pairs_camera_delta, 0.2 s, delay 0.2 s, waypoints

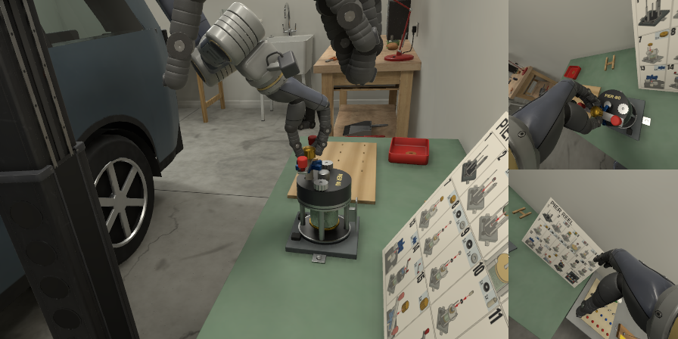R 5 -68 245, 8 90 42, 99 -4 -11, 96, tips 15 -12 123, 21 106 124, 4 106 125, -13 107 122, -28 104 102. L 98 -39 671, 9 91 42, -88 26 -38, 19, tips 15 -28 125, 24 -61 126, 7 -63 126, -10 -40 66, -22 -39 59. Base. Camera 1288, -8 -91 -42

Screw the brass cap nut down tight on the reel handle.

R: position x=+0 y=+0 z=+0 rotation rx=-0.1 ry=+0.0 rz=-0.1 | L: position x=-1 y=+1 z=+0 rotation rx=+0.9 ry=+8.6 rz=+4.1 grip=-17 thumb thumb_x=+1 thumb_y=-11 thumb_z=-3 index index_x=-2 index_y=+4 index_z=-3 middle middle_x=-1 middle_y=+6 middle_z=-3 ring ring_x=+0 ring_y=+0 ring_z=-4 little little_x=+1 little_y=+0 little_z=-3
